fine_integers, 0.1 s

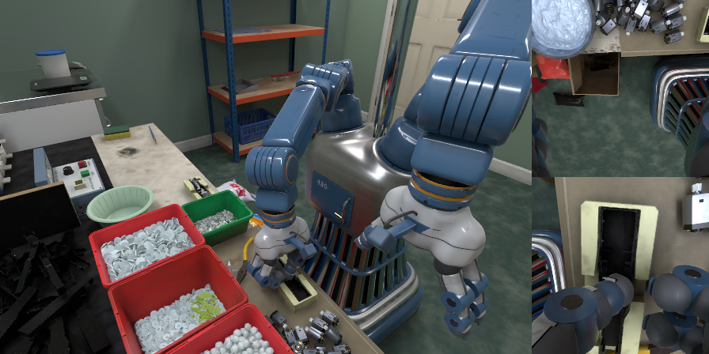R 536 238 44, -3 18 -98, 100 -6 -4, 7, tips 0 -2 114, 15 27 95, -15 28 95. L 499 439 209, 0 0 -100, 0 -100 0, 115, tips 0 72 116, 15 -71 117, -15 -71 117. Camera 795 560 510, -47 -71 -52, -83 55 -1
53565,23776,4358,-21763,-20360,-1550,744,0,-229,11367,1541,2742,9527,-1549,2806,9505,49919,43910,20901,-31412,7,8,11460,0,7197,11558,1522,-7066,11728,-1519,-7066,11728

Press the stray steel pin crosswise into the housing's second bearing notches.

53322,23661,4913,-21670,-20451,-1534,2004,0,-1429,11967,1544,2783,9565,-1556,2747,9537,49971,43958,20853,-31416,6,10,11460,0,7198,11557,1522,-7067,11728,-1519,-7067,11728
